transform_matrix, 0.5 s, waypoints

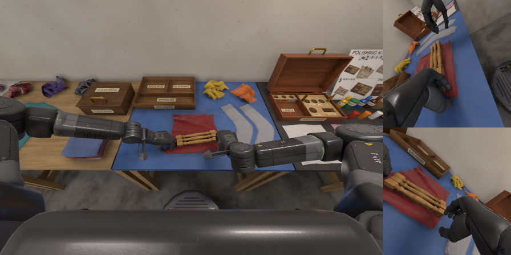R 350 -131 83, 18 0 -98, 98 6 18, 32, tips 15 23 125, 20 70 126, 4 70 125, -12 70 122, -28 72 109. L 358 127 15, 0 0 -100, -36 93 0, 20, tips 15 -29 124, 21 -64 125, 4 -65 125, -12 -65 121, -28 -67 109. Base. Head 0 54. Camera 66 0 623, 58 0 -82, 0 -100 0
right matrix: -0.061 0.982 0.177 0.350 0.998 0.062 -0.001 -0.131 -0.012 0.177 -0.984 0.083; gripper: 0.032; thumb: 0.015 0.023 0.125; index: 0.020 0.070 0.126; middle: 0.004 0.070 0.125; ring: -0.012 0.070 0.122; little: -0.028 0.072 0.109
left matrix: -0.931 -0.364 0.001 0.358 -0.364 0.931 -0.001 0.127 0.000 -0.002 -1.000 0.015; gripper: 0.020; thumb: 0.015 -0.029 0.124; index: 0.021 -0.064 0.125; middle: 0.004 -0.065 0.125; ring: -0.012 -0.065 0.121; little: -0.028 -0.067 0.109
base: 0.000 0.000 0.000
head: 0.000 0.951

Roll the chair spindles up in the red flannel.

right ring: -0.013 0.071 0.122
left matrix: -0.931 -0.364 0.000 0.357 -0.364 0.931 -0.001 0.127 0.000 -0.001 -1.000 0.015; gripper: 0.005; thumb: 0.015 -0.038 0.125; index: 0.021 -0.053 0.126; middle: 0.004 -0.057 0.125; ring: -0.012 -0.057 0.122; little: -0.028 -0.057 0.110
